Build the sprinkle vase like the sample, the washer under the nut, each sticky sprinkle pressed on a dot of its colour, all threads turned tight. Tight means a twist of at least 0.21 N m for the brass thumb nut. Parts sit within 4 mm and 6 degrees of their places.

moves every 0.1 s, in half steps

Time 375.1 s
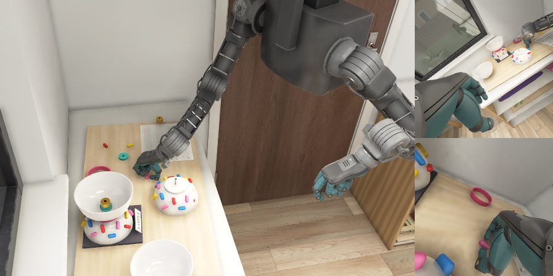C539 R456796550498600500406498534009t518529606i518564608m506544574r490540566e516740626 L593719463500600500598500521040t515481625i523426625m506426625r490460566e679715513

R499500497i500495500
R501498498t500502500i500496500
hold
R500496500t500502500i500498500
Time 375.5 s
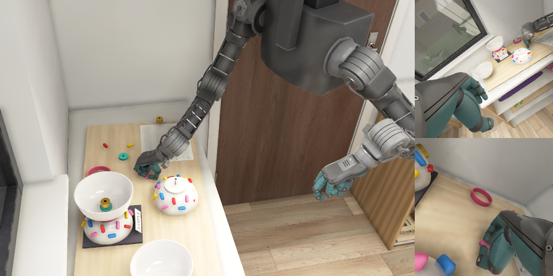C539 R456796550498600501406498534002t517534607i518559608m506543574r490540566e516739626 L593719463500600500598500521040t515481625i523426625m506426625r490460566e679715513

R500494500t500499500
R500494500t501501498i501497498m500500499r500500499
R499496502t501504497i501494497m500500497r500500497
R499494502t500506497i501494497
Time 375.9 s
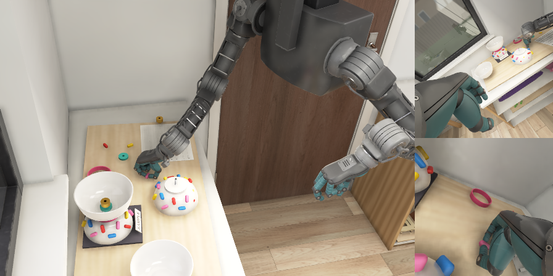C539 R456795550498600501406498534001t518534606i519557607m506543573r490540565e516739626 L593719463500600500598500521040t515481625i523426625m506426625r490460566e679715513

R500492500t500505498m500500497r500500497
R501490498t500506497i501493497m500500497r500500497
R500492500m500500497
Rt500506498m500500497r500500497
